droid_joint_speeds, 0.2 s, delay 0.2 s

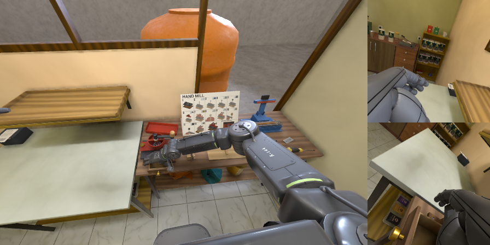R joints 68 13 -111 82 68 -22 2, 451 91 88, 3 4 -100, 22 97 5, 81, tips 12 -26 94, 17 104 95, 3 105 96, -11 105 93, -24 99 76. L joints 13 142 -4 142 -111 78 6, 398 422 551, 79 25 -56, 30 -95 0, 81, tips 13 10 103, 18 -89 104, 3 -89 105, -11 -90 102, -24 -88 86. Torso joints 847. Base. Head -9 46. Camera 133 -10 738, 69 -11 -72, -15 -99 0

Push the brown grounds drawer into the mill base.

[-0.74, 0.12, 0.61, 0.34, -1.26, -0.54, 0.90, 0.00, 0.000, 0.000, 0.000, 0.000, 0.000, 0.000, 0.000, 0.000, 0.000, 0.000, 0.000, 0.000, 0.000, 0.000, 0.000, 0.00, 0.00, -0.01, 0.00, -0.01, 0.00, 0.00, 0.00, 0.000, 0.000, 0.000, 0.000, 0.000, 0.000, 0.000, 0.000, 0.000, 0.000, 0.000, 0.000, 0.000, 0.000, 0.000, 0.000, 0.000, 0.000, 0.00, 0.00, 0.00]
